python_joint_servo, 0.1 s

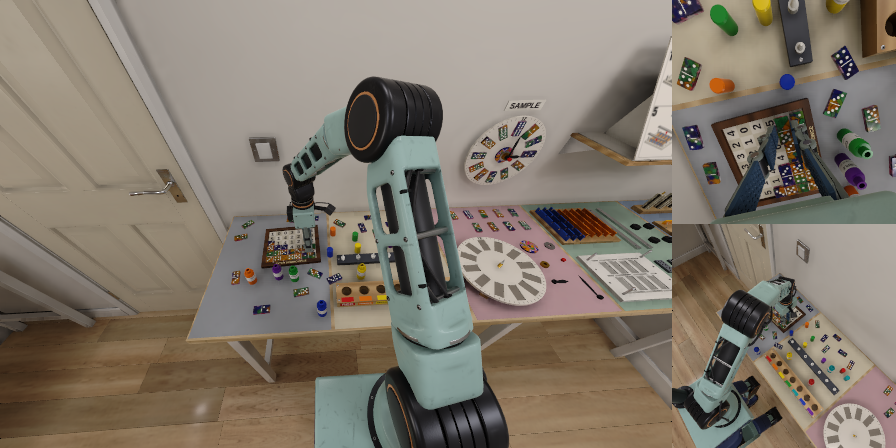R joints -8 40 19 96 -16 48 -59, 513 200 897, -1 0 -100, -100 -7 1, 23. Torso joints 361. Base. Head -3 45. Camera 1 131 1500, 71 -4 -71, -5 -100 0
arm.servo_j([-0.146, 0.697, 0.337, 1.672, -0.288, 0.831, -1.032])
arm.gripper.move(0.023)
torso.move(0.361)
base.move(0.000, 0.000, 0.000)
head.move(-0.053, 0.785)

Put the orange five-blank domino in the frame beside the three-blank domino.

arm.servo_j([-0.146, 0.701, 0.338, 1.673, -0.291, 0.826, -1.038])
arm.gripper.move(0.021)
